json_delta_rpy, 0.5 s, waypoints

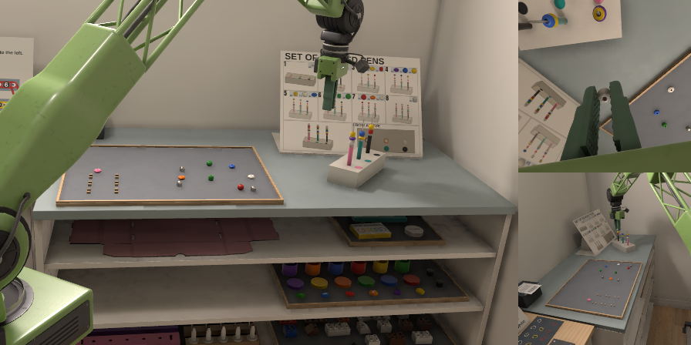R 962 -251 173, 0 0 -100, -100 -3 0, 14. Base. Camera -543 -702 579, 86 36 -35, 41 -91 8

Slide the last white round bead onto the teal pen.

{"arm": {"position": {"x": 52.8, "y": -79.5, "z": -3.9}, "rotation": {"roll": 0.0, "pitch": 0.0, "yaw": 0.4}, "grip": 0.12}}
